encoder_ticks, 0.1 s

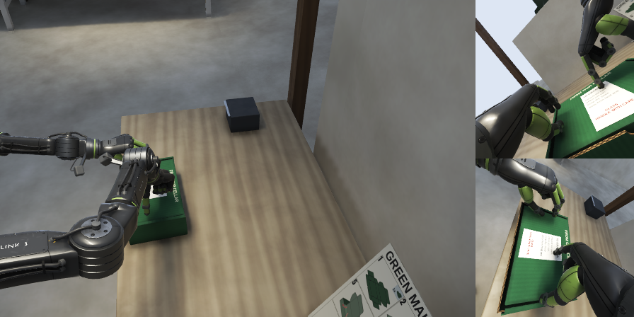R joints 79 24 -93 74 76 -55 18, 573 -69 102, -17 -11 -98, 79 58 -20, 56, tips 15 0 124, 26 103 125, 6 40 64, -10 38 59, -21 38 55. L joints 39 32 -56 86 -2 -20 53, 631 93 101, 56 -27 -78, -71 34 -62, 23, tips 15 -28 123, 24 -66 126, 6 -66 125, -10 -40 66, -21 -39 60. Torso joints 446. Base. Camera 233 -843 989, 48 57 -67, 77 -64 1
2950,2324,987,2892,2907,1422,2247,56,15,0,124,26,103,125,6,40,64,-10,38,59,-21,38,55,2489,2416,1415,3023,2031,1826,2648,23,15,-28,123,24,-66,126,6,-66,125,-10,-40,66,-21,-39,60,446,0,0,2048

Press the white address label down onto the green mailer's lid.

2950,2334,973,2962,2874,1407,2318,55,15,-1,125,26,99,126,6,39,64,-10,38,58,-20,38,56,2486,2414,1412,3019,2030,1825,2648,40,15,-11,126,24,-66,126,6,-66,125,-10,-41,66,-21,-39,60,445,0,0,2048
